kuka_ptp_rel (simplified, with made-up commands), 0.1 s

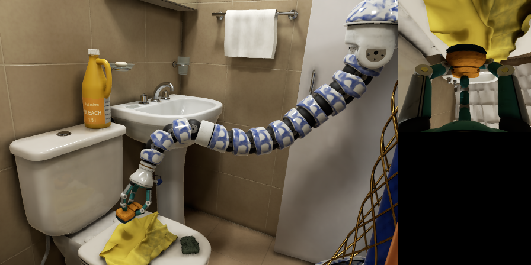R joints 31 16 -12 14 4 -29 -108, 932 -306 567, 41 24 -88, -8 97 23, 39, tips 0 -29 147, 27 18 147, -19 11 146. Torso joints 362. Camera 959 593 1130, -28 -92 -29, -96 28 5

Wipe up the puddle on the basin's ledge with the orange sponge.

GRIP(24.4)
